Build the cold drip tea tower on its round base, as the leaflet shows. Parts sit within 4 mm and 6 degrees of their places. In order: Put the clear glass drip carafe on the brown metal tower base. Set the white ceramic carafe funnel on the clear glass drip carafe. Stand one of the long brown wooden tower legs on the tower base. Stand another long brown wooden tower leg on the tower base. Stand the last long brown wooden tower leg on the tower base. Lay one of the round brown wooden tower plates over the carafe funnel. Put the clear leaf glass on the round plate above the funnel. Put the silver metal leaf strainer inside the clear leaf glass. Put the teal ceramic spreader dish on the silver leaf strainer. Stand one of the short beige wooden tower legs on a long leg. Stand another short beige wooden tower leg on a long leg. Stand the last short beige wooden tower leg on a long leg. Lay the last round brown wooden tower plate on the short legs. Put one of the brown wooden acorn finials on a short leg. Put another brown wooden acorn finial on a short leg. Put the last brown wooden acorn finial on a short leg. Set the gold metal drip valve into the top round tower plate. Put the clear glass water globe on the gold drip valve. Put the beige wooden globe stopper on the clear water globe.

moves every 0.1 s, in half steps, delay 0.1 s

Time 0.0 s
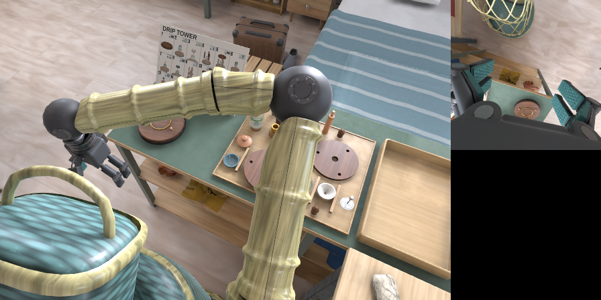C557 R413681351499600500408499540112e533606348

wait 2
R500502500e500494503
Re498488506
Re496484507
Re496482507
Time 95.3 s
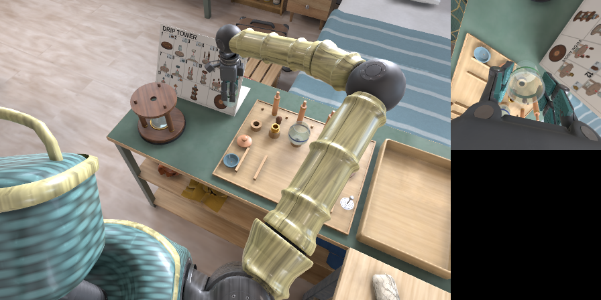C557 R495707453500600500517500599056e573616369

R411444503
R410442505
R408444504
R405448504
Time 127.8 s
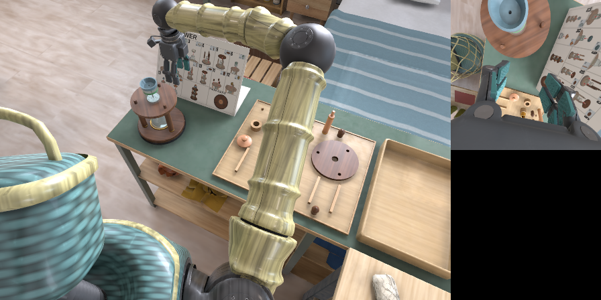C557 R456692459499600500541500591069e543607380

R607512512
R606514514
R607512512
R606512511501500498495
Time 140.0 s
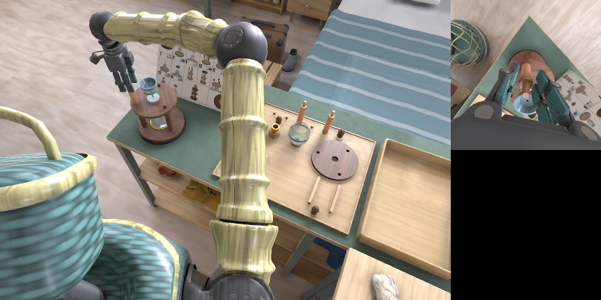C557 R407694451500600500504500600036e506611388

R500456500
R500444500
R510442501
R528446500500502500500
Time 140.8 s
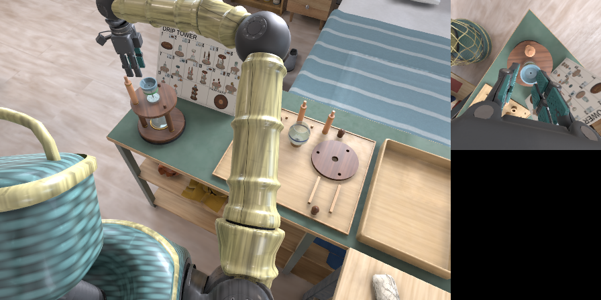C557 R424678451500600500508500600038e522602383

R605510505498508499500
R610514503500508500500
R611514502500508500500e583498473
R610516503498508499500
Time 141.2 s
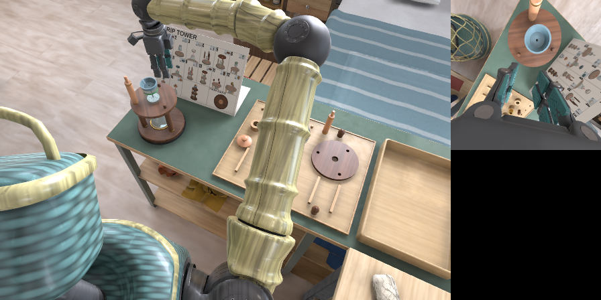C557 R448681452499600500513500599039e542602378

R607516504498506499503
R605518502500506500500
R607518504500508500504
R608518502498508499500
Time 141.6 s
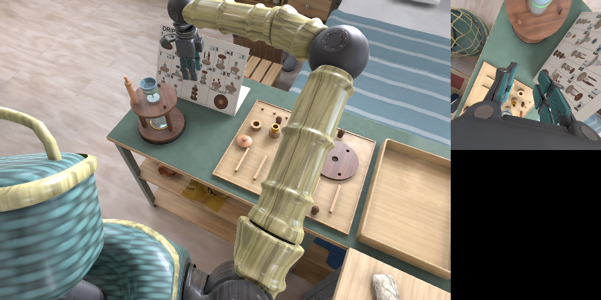C557 R473685453499600500519500598043e559604372

R607518504500506497500
R607520504501506498500
R605518502500508500503
R608518502498508499500
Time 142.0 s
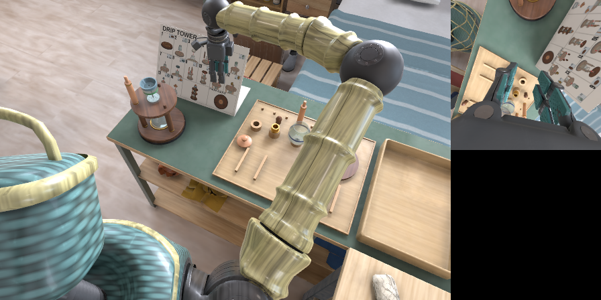C557 R496689454499600500524500597046e574608364

R608518505498508499500
R605518505500508500500
R605518502501508498500
R607518501501506498500
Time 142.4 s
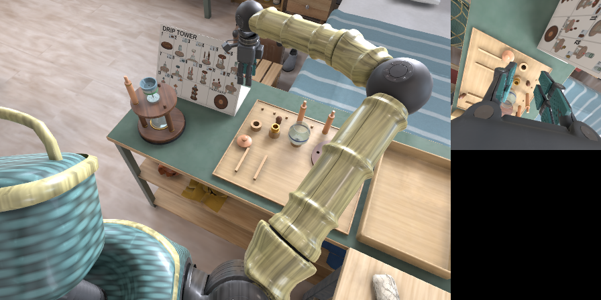C557 R521693455499600500530500595046e586612356

R605518502500506500503
R605520502498508499500
R607522504500508497500
R604524504501508498500
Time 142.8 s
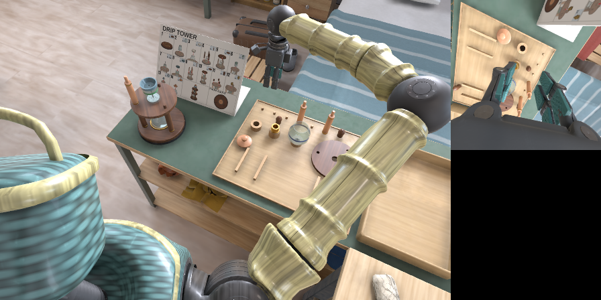C557 R545698455500600500535501594049e596617349

R602526503500506500500
R602530503500506500500
R594536503501508498503
R578540503501506498500
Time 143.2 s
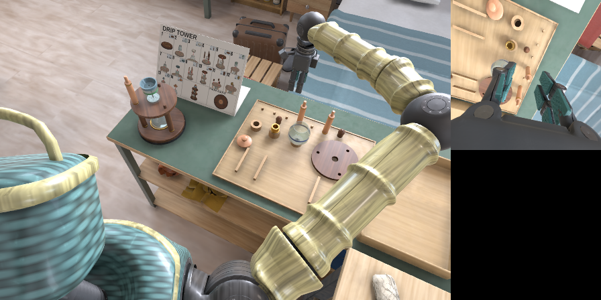C557 R568705456499600500540500592049e603623343

R556544502
R528548500500502497500
R508546499
R500534500
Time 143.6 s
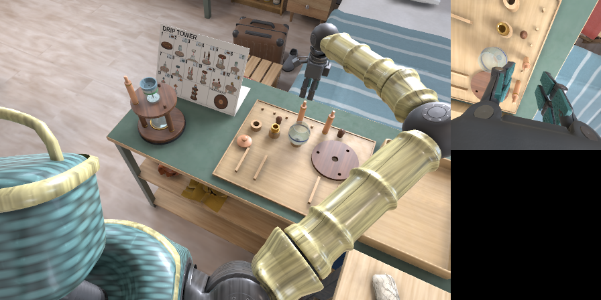C557 R576715456500600499541500591052e604627344

R497522500
R497512500502500501500
hold
R498500499
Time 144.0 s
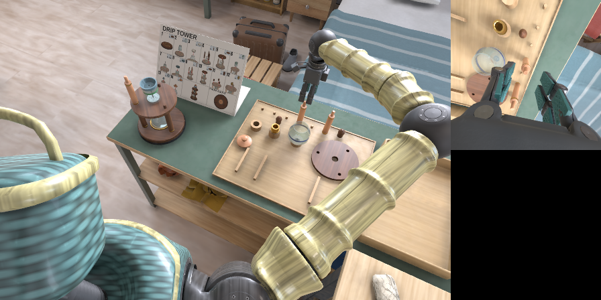C557 R576719456500600500541500591052e604629344

hold
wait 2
R498506499
R496516499
R496536499
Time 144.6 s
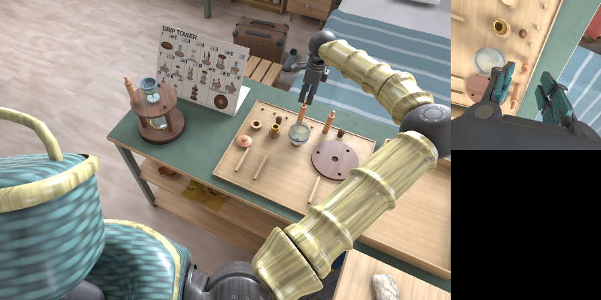C557 R576721456500600500541500591052e604629344

R497554500
R500558500
R498552499
R497540500
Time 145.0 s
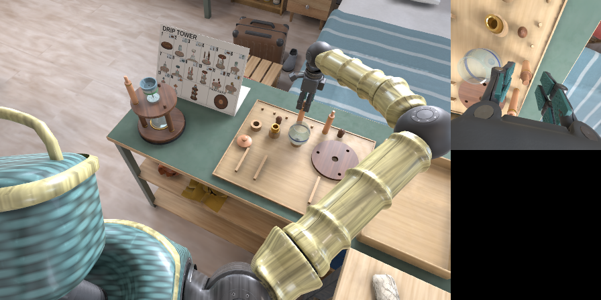C557 R575733456500600500541500591052e603634347

R497530500
R498520499
R498512499
hold
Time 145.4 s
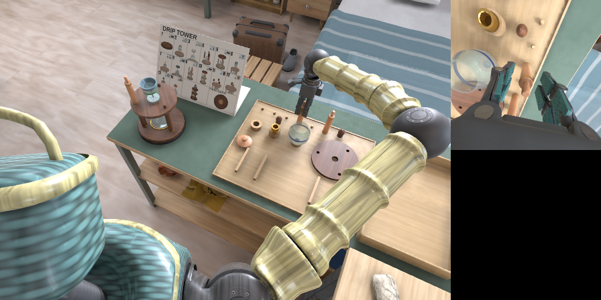C557 R575738456500600500541500591052e603636348

hold
R498498499500500500460
R498498499500500500460
R500498500500500500460
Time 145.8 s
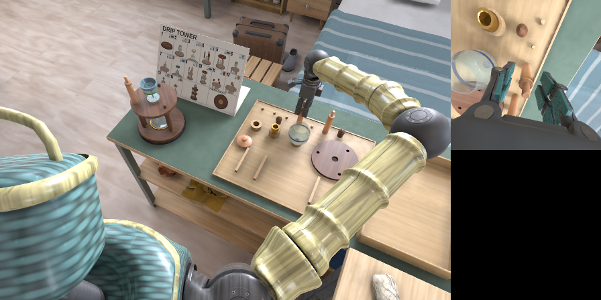C557 R575738456500600500541500591038e603636348

R499500502500500500462
R497500500
hold
hold
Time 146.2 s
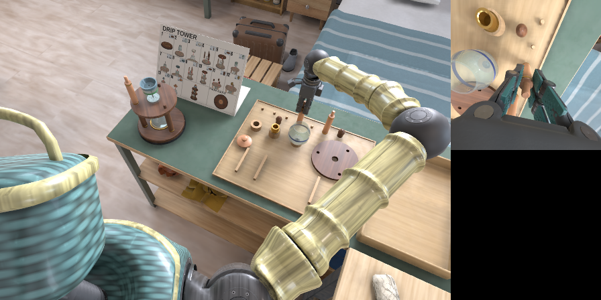C557 R575738456500600500541500591020e603636348

hold
R498496499
R498490499
R498478499
R497464500
R486448501
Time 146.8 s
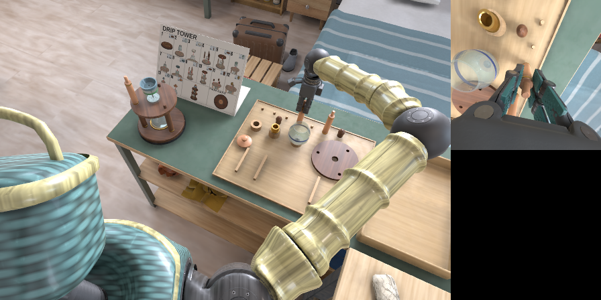C557 R575735456500600500541500591020e603634347

R472438502
R446436505498498499500
R425436508
R413442510
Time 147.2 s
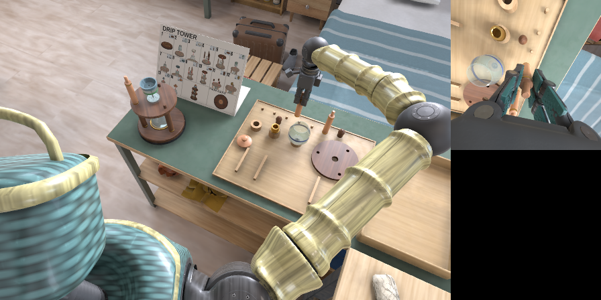C557 R567722457500600500541500591020e600627348

R407444511500498500500
R403448510500496500500
R403450510
R403454510500498500500
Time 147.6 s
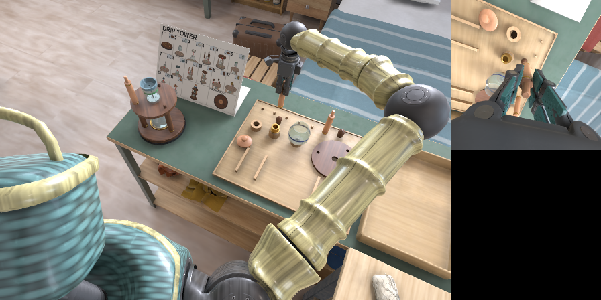C557 R546710460500600500539500592020e592620354

R402454511500498500500e459482533
R399454512500496500500e455482535
R400458510e450476534
R400456510499498502500e446474533
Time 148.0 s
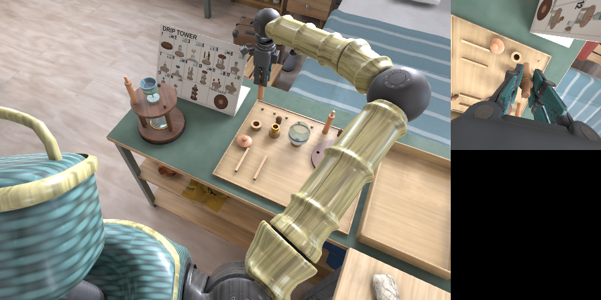C557 R527702462501600500538500593020e585617360

R402454511499498502500
R402454511
R402456511502498501500
R402456511502496501500
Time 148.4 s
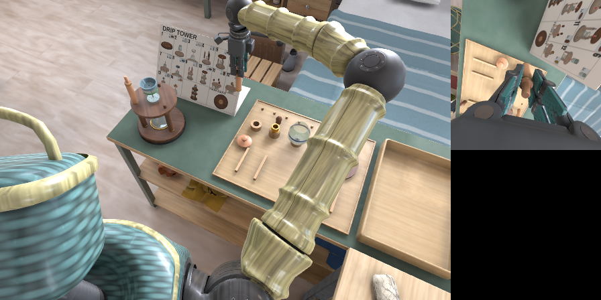C557 R505692464500600499536501593020e572611367

R402456511500496500500
R402458511
R399460512500498500500
R400460510
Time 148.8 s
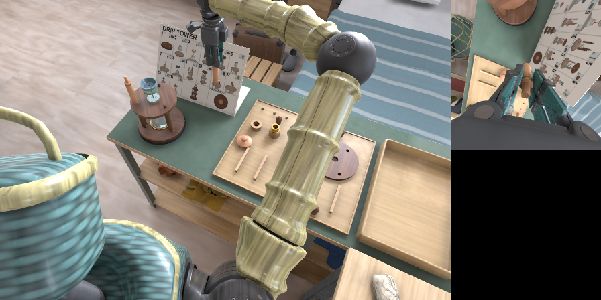C557 R481681467500600499534501594020e553605375

R400464510500498500500
R396468512502496501500
R395474513
R393482512500498500500
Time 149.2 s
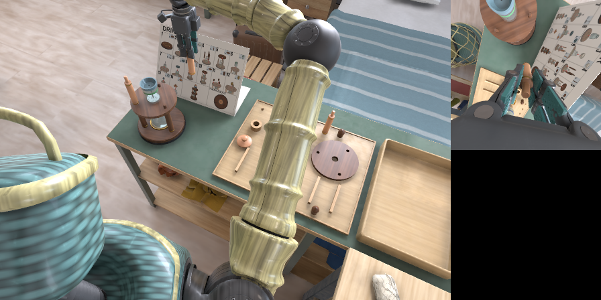C557 R461674470500600499532501595020e540604380

R394490510500496500500
R399504512
R407518511
R431536507502498501500
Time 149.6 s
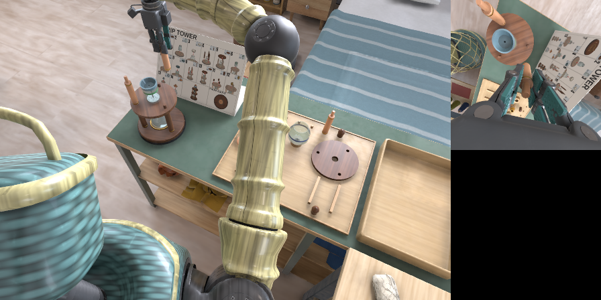C557 R435673473500600499530501595020e515606386

R458550504
R482552500
R494548500
R498536499
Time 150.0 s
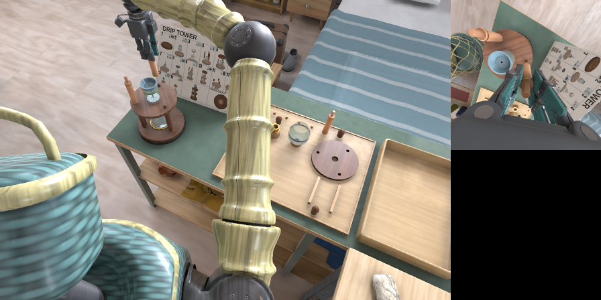C557 R427683473500600499529501596020e511612389

R498528499
R503518500
R503508500
R502502501
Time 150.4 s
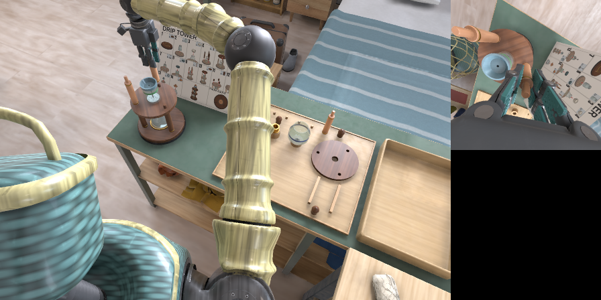C557 R427689473500600499529501596020e512614389

R500500500
hold
hold
R501502498
R501508498
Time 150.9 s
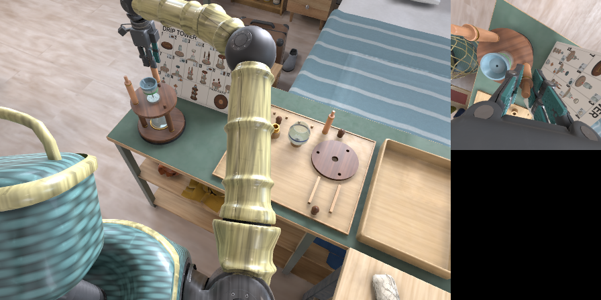C557 R427689473499600499529501596020e512614389

R498516499
R498520499
R500522500
R500522500
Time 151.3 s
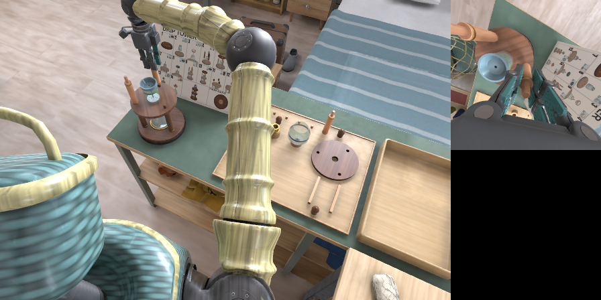C557 R427693473500600500529501596020e512616390

R498516499
R498510499
hold
hold
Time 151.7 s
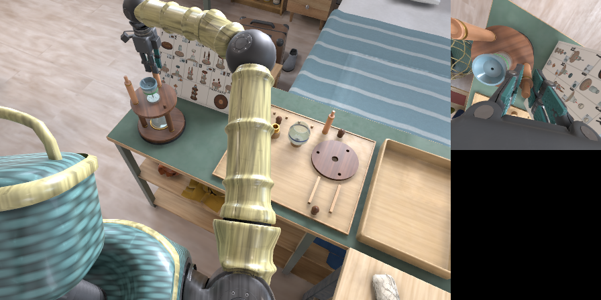C557 R427696473500600500529501596020e512617390

hold
R500500500500500500515
hold
hold
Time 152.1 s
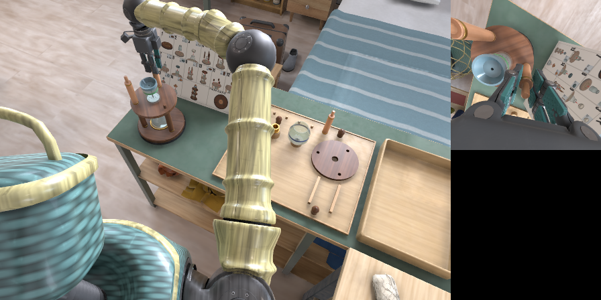C557 R427696473500600500529500596036e512617390

hold
hold
R498496499
R498490499
R500476500
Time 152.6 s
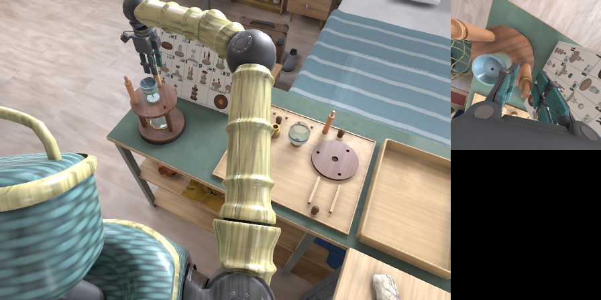C557 R427695473500600500529500596036e512617390

R500464500e495478493
R501450498
R503442497
R517442496
